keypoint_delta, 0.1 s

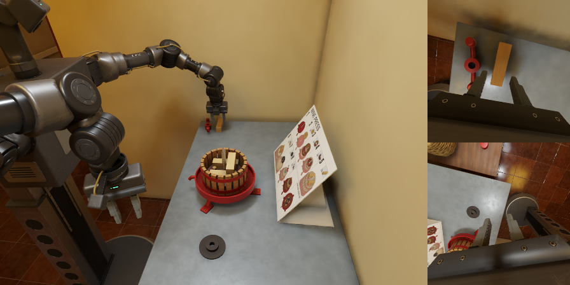R -223 450 385, 0 100 0, -96 0 -29, 34. L -19 717 1256, 4 97 24, 99 0 -15, 50. Base. Camera 783, -4 57 82, 100 7 0

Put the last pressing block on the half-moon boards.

R500500500 L501504501499500500499500500 B500500500
